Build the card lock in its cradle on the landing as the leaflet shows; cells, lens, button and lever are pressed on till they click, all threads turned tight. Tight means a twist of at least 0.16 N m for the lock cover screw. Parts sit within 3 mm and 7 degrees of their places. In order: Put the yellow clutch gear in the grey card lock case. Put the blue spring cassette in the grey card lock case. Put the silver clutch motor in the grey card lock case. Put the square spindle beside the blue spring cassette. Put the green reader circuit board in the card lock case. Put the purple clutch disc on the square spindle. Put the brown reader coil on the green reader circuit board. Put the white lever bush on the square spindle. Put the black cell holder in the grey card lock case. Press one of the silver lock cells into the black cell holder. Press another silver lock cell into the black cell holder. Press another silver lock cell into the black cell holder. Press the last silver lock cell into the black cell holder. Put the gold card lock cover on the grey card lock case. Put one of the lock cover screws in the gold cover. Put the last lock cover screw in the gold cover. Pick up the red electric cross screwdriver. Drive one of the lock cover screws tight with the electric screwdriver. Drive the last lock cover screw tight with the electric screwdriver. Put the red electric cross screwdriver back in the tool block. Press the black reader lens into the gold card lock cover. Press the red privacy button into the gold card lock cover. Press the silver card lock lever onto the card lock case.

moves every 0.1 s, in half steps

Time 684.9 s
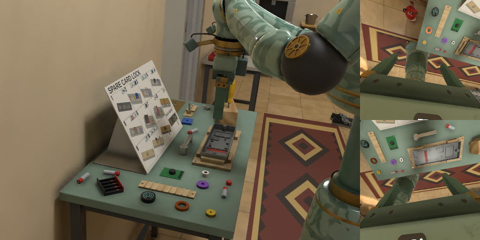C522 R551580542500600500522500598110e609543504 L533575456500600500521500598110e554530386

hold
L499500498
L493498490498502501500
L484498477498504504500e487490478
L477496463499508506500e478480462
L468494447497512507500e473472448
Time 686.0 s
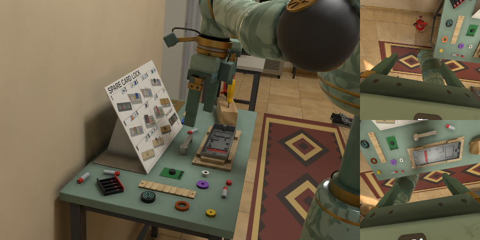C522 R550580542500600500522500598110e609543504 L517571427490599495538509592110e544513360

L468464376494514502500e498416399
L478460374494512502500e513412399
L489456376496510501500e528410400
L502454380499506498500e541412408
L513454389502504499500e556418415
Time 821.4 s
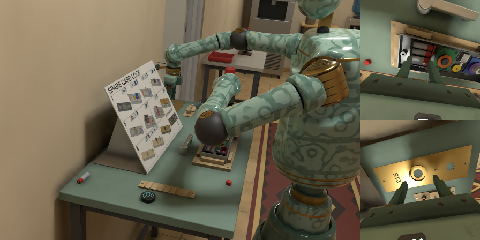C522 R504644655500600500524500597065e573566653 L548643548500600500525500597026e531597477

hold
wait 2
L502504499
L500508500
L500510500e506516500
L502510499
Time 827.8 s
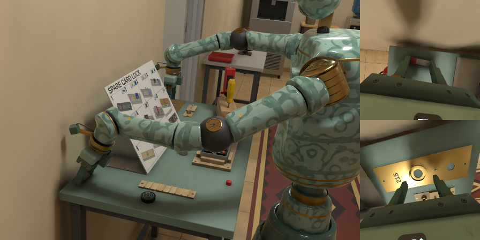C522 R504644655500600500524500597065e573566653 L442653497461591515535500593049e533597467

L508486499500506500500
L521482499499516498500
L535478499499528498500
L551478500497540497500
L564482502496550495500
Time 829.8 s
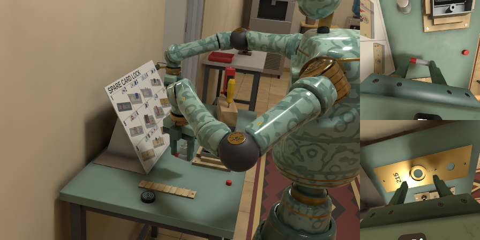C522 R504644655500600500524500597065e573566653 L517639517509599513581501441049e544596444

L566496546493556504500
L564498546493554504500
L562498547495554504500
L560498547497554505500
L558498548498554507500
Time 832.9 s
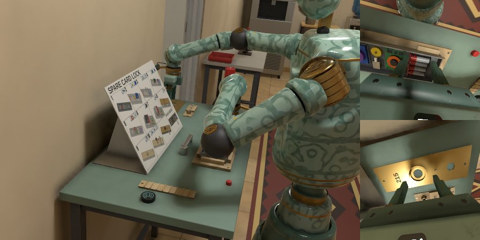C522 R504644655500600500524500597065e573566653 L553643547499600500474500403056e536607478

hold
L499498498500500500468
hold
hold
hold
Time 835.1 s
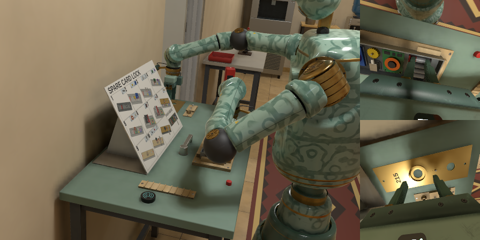C522 R504644655500600500524500597065e573566653 L553646546499600500474500403024e538609478

L480468473501500502531
L463472453500500500500
L448478439e509484432
L442484429e519490424
L439488424e523490423
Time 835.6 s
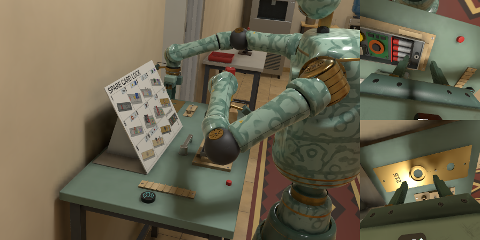C522 R504644655500600500524500597065e573566653 L541639533499600501474500403055e538603462

L439492424
R500500500 L437494424
R497504499 L437496424
R497510497 L437498424e532494449
R495514497 L436500422e530498456
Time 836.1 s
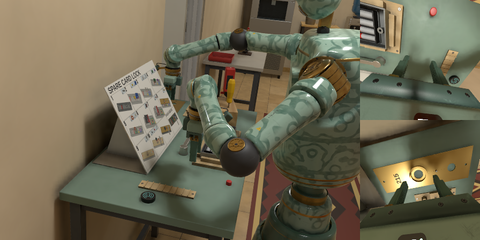C522 R503645655500600500524500597065e572567652 L524637512500600501474501403055e546601444

R495516497501502502500 L436500422e526496464
R496516499 L437504424
R496516501 L437508426
R497518499 L439512425
R497518499 L439516425
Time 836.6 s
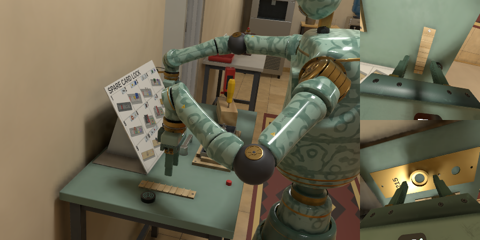C522 R502650654500600500525500597065e570571649 L506639490500600500474500403055e553600437

R499514498 L441516431e508512499
R500510500 L451516441498498501500e504514507
R501508502 L465512457
R502508499 L477506474
L491504491
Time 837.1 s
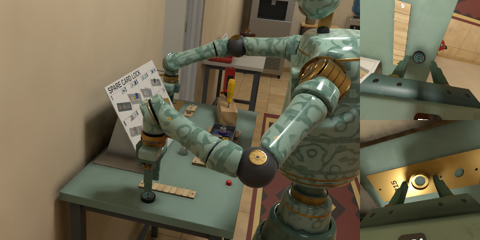C522 R502653654500600500525500597065e570573648 L494643476501600500475500403055e553602437

L497500499501500502500
hold
R500500500500500500479
hold
hold
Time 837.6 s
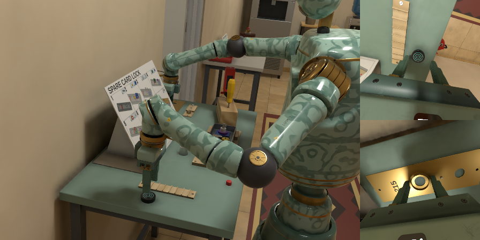C522 R502653654500600500525500597053e570573648 L493643476500600500475500403055e554602437

hold
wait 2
R502492499
R504484501
R517470501500498500500
R536458501e532450546
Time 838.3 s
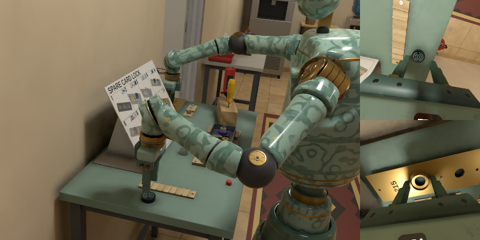C522 R504649654500600500524500597053e572570651 L493643476500600500475500403055e554602437

R558450497500496500500
R577450491499494498500
R585450478497492499500
R583452466497492499500
R573454448499494498500
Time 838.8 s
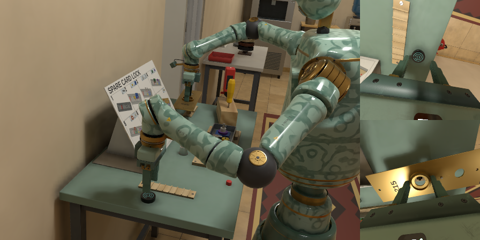C522 R525636649499600500518500598053e589556667 L493643476500600500475500403055e554602437

R562458433499494498500e532460515
R546464417500494500500e508462497
R532472407500496500500
R523480399
R516486396
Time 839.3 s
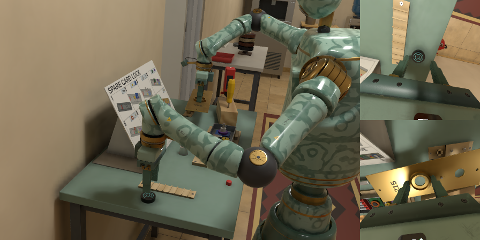C522 R535629625499600501515499599053e590547666 L493643476500600500475500403055e554602437

R511488395498498501500
R514492396
R518496397
R522500396500500500500
R525504397500502500500
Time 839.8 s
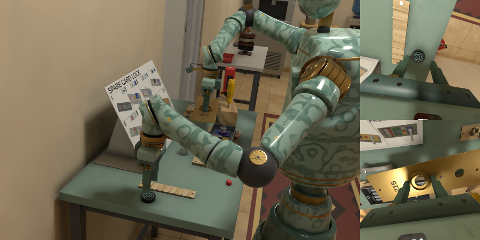C522 R540628596499600501515499599053e577542653 L493643476500600500475500403055e554602437

R530508399500504500500e451486430
R533512403500506500500e454488427
R536514406498508501500e459492421
R537518414498508501500e465496427
R532518426500508500500e471500432
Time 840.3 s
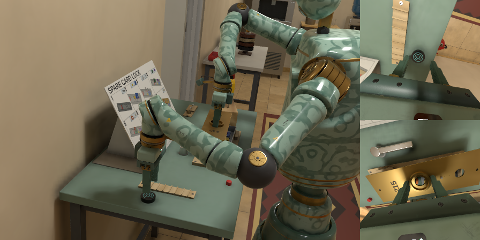C522 R549633571499600502522499598053e564540632 L493643476500600500475500403055e554602437

R525512447500508500500e479506450
R517508469e489506472
R508504487498502501500e496502487
R503502497
hold
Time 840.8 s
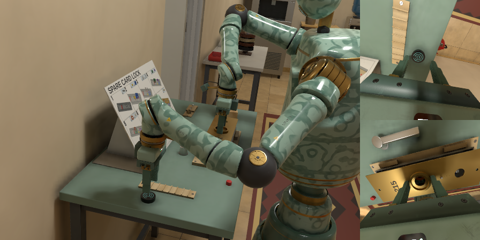C522 R552635564499600501525499597053e561540624 L493643476500600500475500403055e554602437

hold
hold
R500502500
R500506500
R500508500502500499500
R500508500
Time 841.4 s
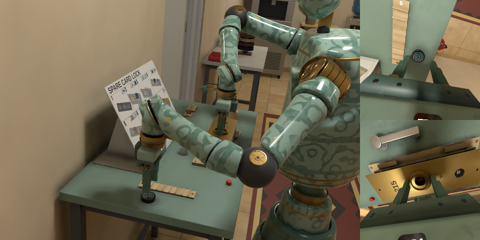C522 R552637564499600502525498597053e561542623 L493643476500600500475500403055e554602437

R500508500
R500508500
R500508500499500498500
R501508502
R503508501
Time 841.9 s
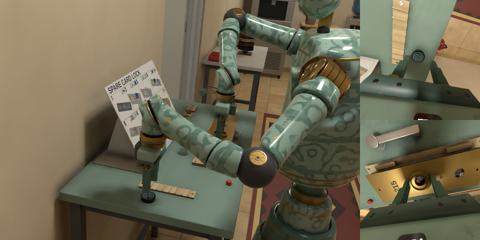C522 R551640565500600502525498597053e560544623 L493643476500600500475500403055e554602437

R502506499
R500504500
hold
R502500499
R502500499
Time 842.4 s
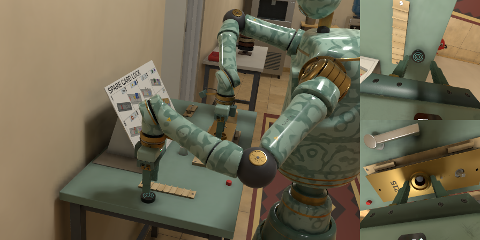C522 R551641564500600502525498597053e560545623 L493643476500600500475500403055e554602437

R502500499
R503500501
R503502501
R502504499
R500504500
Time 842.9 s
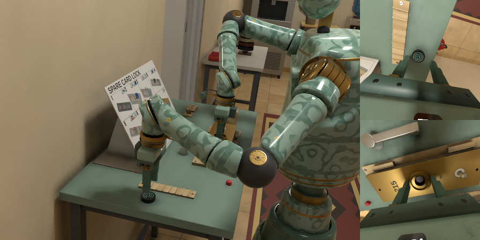C522 R552642564500600502525498597053e559546623 L493643476500600500475500403055e554602437

R500504500
hold
hold
R502500499500500500510
R502500499500500500505
hold
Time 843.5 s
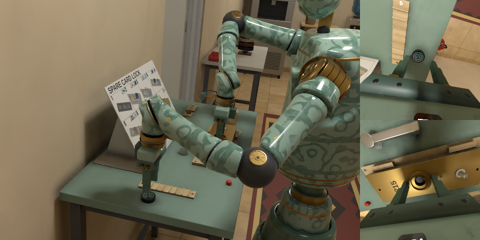C522 R552643564500600502525498597058e559546623 L493643476500600500475500403055e554602437

R501500502
R501498502
R501490502
R499482504
R496476520
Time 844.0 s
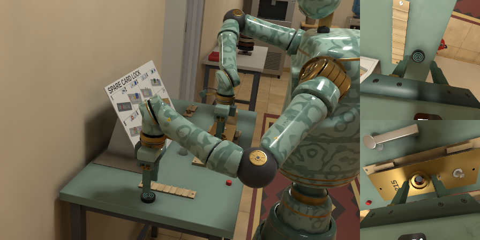C522 R551640566500600502525498597058e560545624 L493643476500600500475500403055e554602437

R491472543
R484474573
R480482593500500500463
R479486600
R477488601
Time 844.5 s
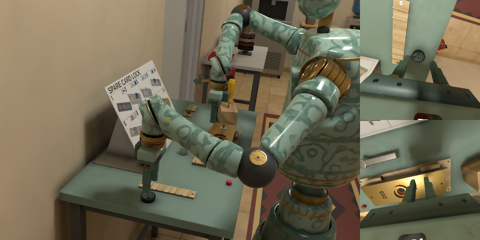C522 R546635588500600501525499597021e569542642 L493643476500600500475500403055e554602437

R475492601
R475496603
R477498602
R477498602e554534562
R477500602e553542556
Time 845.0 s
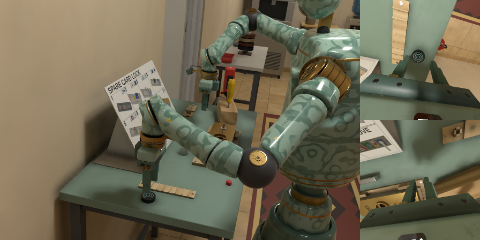C522 R539634616500600501525500597021e584546661 L493643476500600500475500403055e554602437

R477504602e546528542
R477508601e535520528
R477516601e528520522 L502500499
R476522599
R477528596
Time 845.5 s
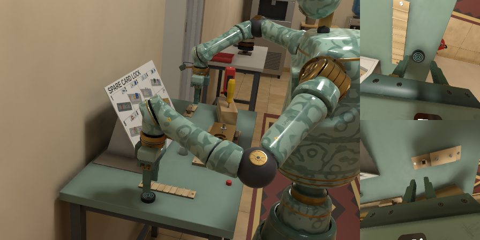C522 R532638644500600500525500597021e593554669 L493643476500600500475500403055e554602437

R480530587
R484530571
R489526544
R494518521
R496508508
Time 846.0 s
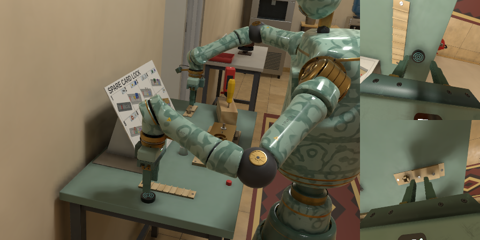C522 R529645658500600500525500597021e594560670 L493643476500600500475500403055e554602437

R500502500500500500500
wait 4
R499498498
hold
hold
hold
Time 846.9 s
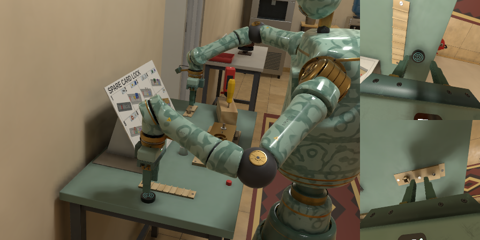C522 R529645658500600500525500597021e594560670 L493643476500600500475500403055e554602437

R497510499
R496522499
R496524501
R498518501
R500510500
